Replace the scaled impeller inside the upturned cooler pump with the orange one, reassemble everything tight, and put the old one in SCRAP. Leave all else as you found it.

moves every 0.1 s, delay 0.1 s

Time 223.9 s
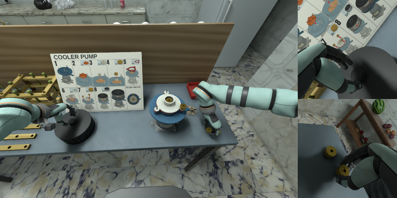C549 R569629315500600501559501419017t512525604i521555605m505554605e604555292 L413614319501600500487500401036t513485605i520437606m505437605e368580235 E498541

R482454500499452500500t502514496i498491498m500495498e487458510
R481454499500450499500t502516495i498490497m500494497e487458506
R480454500500449499500i498489496m500493497e490455501
R479455501499450500500t502517494i498488496m500493497e490457497
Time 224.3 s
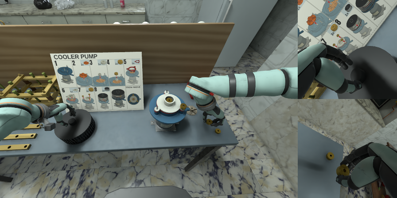C549 R561610316500600501598500481016t512525604i520555605m505554604e599535294 L413614319501600500487500401036t513485605i520437606m505437605e369580235 E498541

R475458501499450500500m500493498e492464494
R470463501500450500500
R465469501500450500500
R460475502500450500500
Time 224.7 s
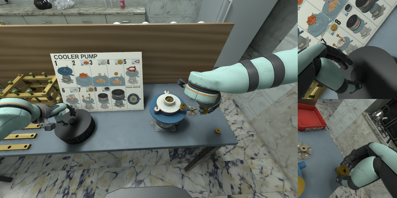C549 R549592317500600501583499556016t512525604i520555605m505553605e597520291 L413614319501600500487500401036t513485605i520437606m505437605e368580235 E498541

R455483503500449500500
R453490503500449500500
R452495503499449500500
R452499503499450501500
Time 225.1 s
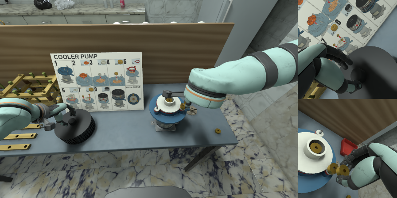C549 R529586318502600501519499598016t512525604i520555605m505553605e594519292 L413614319501600500487500401036t513485605i520437606m505437605e368580235 E498541

R453501503499451501500
R458503503499454501500
R472508502500465502500
R487512501500478502500
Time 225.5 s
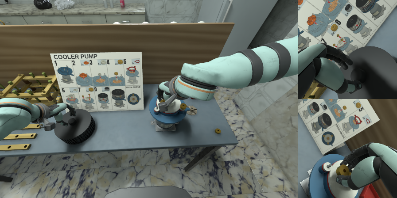C549 R509587320502600501449500586016t512525604i520555605m505553605e593524296 L413614319501600500487500401036t513485605i520437606m505437605e369580235 E498541

R497509500499490502500
R501503499499497502500t502514496i499490497m500494498
Rt502512497i499491498m500496499
Rm500496498
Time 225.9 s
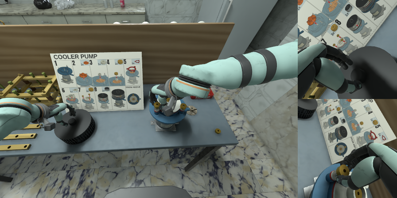C549 R507590320500600501437500578016t512525604i520555605m505553605e594527296 L413614319501600500487500401036t513485605i520437606m505437605e368580235 E498541

hold
R501500501t502512497i498492498
R502501501t502511497m500497499
R502502500
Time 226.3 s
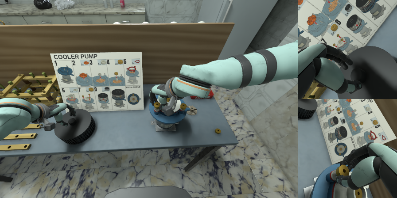C549 R507591320500600500437500578017t512524604i520554606m505553604e594528296 L413614319501600500487500401036t513485605i520437606m505437605e368580235 E498541

R501502500t502510497i499493498
R500502499
R501502499m500497499
R501501499
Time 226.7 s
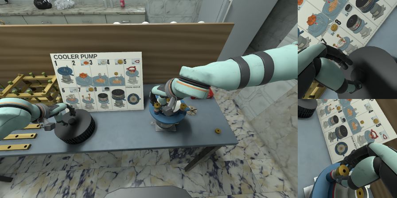C549 R507593320500600500437500578017t512524604i520554606m505553605e594529296 L413614319501600500487500401036t513485605i520437606m505437605e368580235 E498541

Rt502512497i499492498
R501499499m500496499
Ri498491497
hold
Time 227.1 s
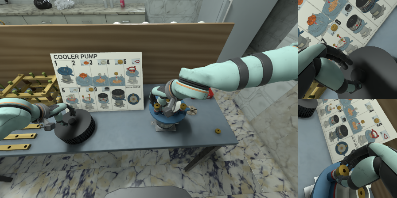C549 R507593321500600500437500578017t512525604i520555606m505553605e594529296 L413614319501600500487500401036t513485605i520437606m505437605e368580235 E498541

hold
R501501499t502510497i499493498m500497499
R501503499500502500500m500498499
R501502499500512500500
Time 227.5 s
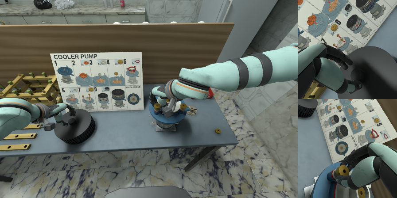C549 R507594321500600500438500578017t513524604i520554606m505553605e594529297 L413614319501600500487500401036t513485605i520437606m505437605e368580235 E498541

R501500499500524500500t502511497i499492498m500497499
R500499499500537500500t502515496i499490497m500495498
R500499499500548500500t502518494i498489496m500493497
R500499499501553500500t503519494i498488496
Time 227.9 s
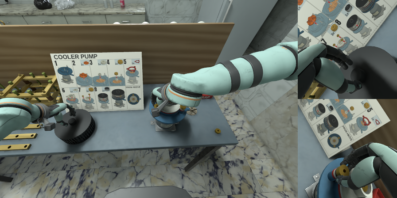C549 R507594321500600500478500597016t512524604i521554605m505553605e582527302 L413614319501600500487500401036t513485605i520437606m505437605e368580235 E498541

R500499499501555499500t504518494i498489496
R500499500500555499500i498490497
R500499500500554500500e459503506
R501499500501554500500t505517494i498491497m500495498
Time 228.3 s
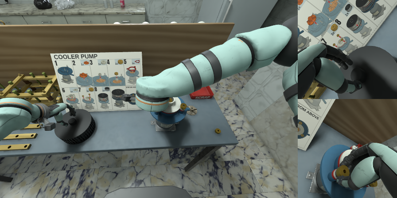C549 R507594321500600500557500582016t511524604i520553605m505553604e562525306 L413614319501600500487500401036t513485605i520437606m505437605e369580235 E498541

R501499500500554500500
R500499500500554500500t505517495
R500499500500555501500t505518495
R501499500500555501500t505519494i498490497m500494498e491511502
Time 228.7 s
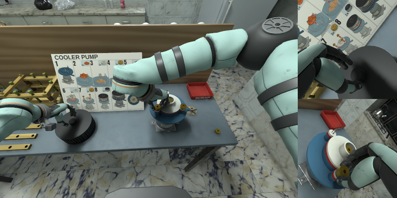C549 R507595321500600501599499513016t511524604i520554605m505553604e552530307 L413614319501600500487500401036t513485605i520437606m505437605e369581235 E498541

R501499500500554500500
R501499500500554500500t505518495
R501499500500554501500t505516495m500494498e513526505
R502499500500554501500t505514496i499490497m500495498
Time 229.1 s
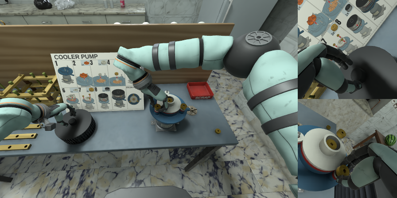C549 R507594321501600501576500435016t512525604i520554606m505553605e554538308 L414614319501600500487500401036t513485605i520437606m505437605e369580235 E498541

R502499500500555501500t504513496i499491497
R502499500500555501500t504512497i499492498m500496499
R502499499500554501500t503511497m500497499e532554494
R502499499500554501500t503510498
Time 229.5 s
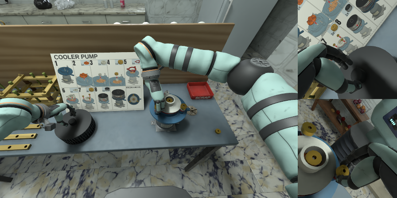C549 R507594321501600501504501400017t512524605i520554606m505553605e567558308 L413614319501600500487500401036t513485605i520437606m505437605e369580235 E498541

R502499499500555501500t503510497i499493498m500498499
R502499499501555501500t503508498i499494498
R502499499501555502500t503507498i499495498m500499499e517551476
R502499499500555502500t504508498
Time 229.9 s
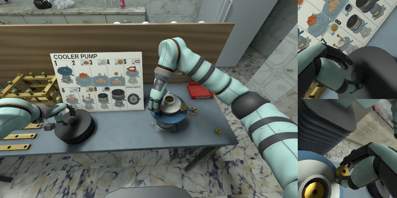C549 R507594320502600501429502430017t512524605i521554605m505553605e577580299 L413614318501600500487500401036t513485605i520437606m505437605e369580234 E498541

R502499499500555501500t504511497i498494498m500498499
R501499499501555501500t504516495i498491497m500495498
R501499499501553501500t505521493i498488496m499492497e513516484
R501498499500543501500t505523492i498487496m499491497
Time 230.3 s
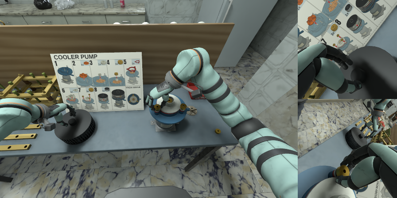C549 R507594321501600501400501506017t512524604i520554605m505553604e581593291 L413614319501600500487500401036t513485605i520437606m505437605e368580234 E498541

R501498499501528502500t504518494i499490497m500494498
R500499499501505501500t501506498i499496499m501498499
R500498499500482500500t500499500i500501500m501501500
R500499499500462500500t500498500m500502500
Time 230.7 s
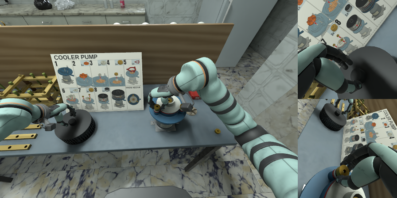C549 R507595321500600500405500532017t512524604i520554605m505553604e582593290 L413614319501600500487500401036t513485605i520437606m505437605e368581235 E498541

R501499499501450500500t500498500i500502500m500503500
R501498499500447500500t500498500i500502500m500503500
R501498499500446500500t500495500i500505500m500505500
R501498499500446500500t500495500m500505500
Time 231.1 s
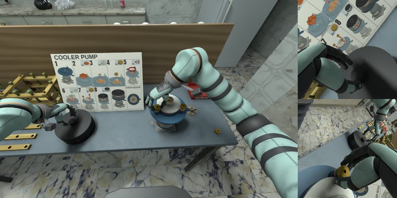C549 R507595321501600500409501459023t512521604i520557605m505556605e580580299 L413614319501600500487500401036t513485605i520437606m505437605e369581235 E498541

R501498499500446500500t500497500e479457522
R500498499500446500500
R500498499501446500500m500501501
R501498499501446500500
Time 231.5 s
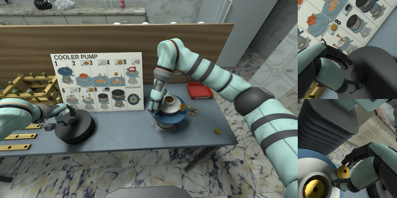C549 R507595321501600500479501402031t512517604i520561606m505561605e570560307 L413614319501600500487500401036t513485605i520437606m505437605e369580234 E498541

R501498499500446500500
R501498499500446500500
R501498499500446500500
R501499499500446500500e473466495
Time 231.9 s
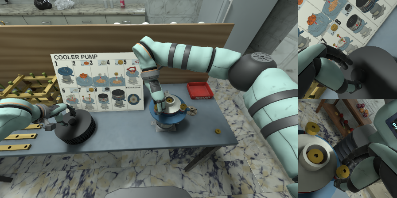C549 R507594321500600501549500413031t512517604i520561606m505561606e555538308 L413614319501600500487500401036t513485605i520437606m505437605e369580235 E498541

R501499498500446500500
R502499498500446500500
R502498499500446500500
R501498499500446500500e501479494
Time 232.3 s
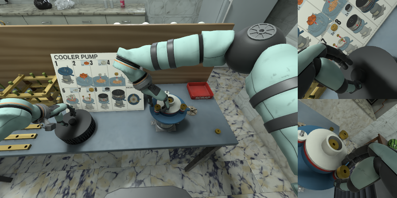C549 R507594321500600501597500478031t512517604i520561606m505561606e549526305 L413614319501600500487500401036t513485605i520437606m505437605e369581235 E498541

R501498499500446500500
R501499499500447500500
R501499499500447500500e522490497
R501498499500447500500
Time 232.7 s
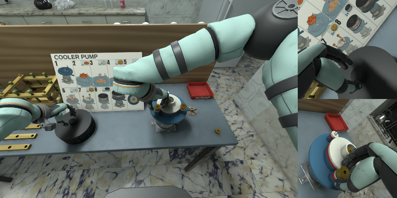C549 R507594321501600500582499558031t512517604i520561606m505560605e556519303 L413614319501600500487500401036t513485605i520437606m505437605e369581235 E498541

R501499500500447500500
R502499500500447500500
R501499499499447501500t500503500i500497500m500497500
R501499499499447501500t500505500i500494500m500494500
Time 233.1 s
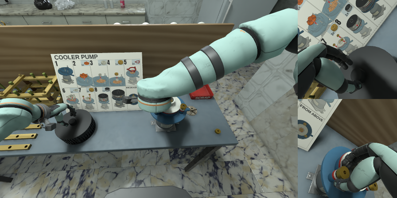C549 R507594321501600501512499599031t512517604i520561606m505561606e573517301 L413614319501600500487500401036t513485605i520437606m505437605e369581235 E498541

R501498499500448500500t500505500
R502498500500458500500t500505500i500494500m500495500
R501498500500471501500t500504500
R501498500500485501500t501505499i499496499m500497499
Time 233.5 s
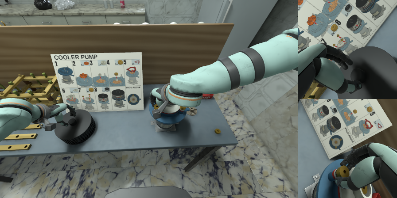C549 R507594321501600501445500583020t513522605i520555606m505555606e588520296 L413614319501600500487500401036t513485605i520437606m505437605e368581235 E498541

R501499500499495501500t502517494i498491497m500492496
Rt503527488i498486494m499487493
Rt502525490i498487495m500489495
R500498500500503500500t502525490i498486495m500489495
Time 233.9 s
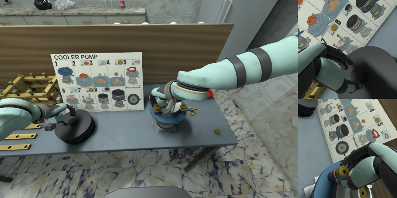C549 R507594321500600501438500578016t513525604i520554605m505552604e590521296 L413614319501600500487500401036t513485605i520437606m505437605e368581235 E498541

R500498500500512500500t502527489i498485495m500488495
R500498499500524500500t503526489
R500498499500538500500t503524491i498487496m499490496
R500498499500549500500t503520493i498490497m499492497
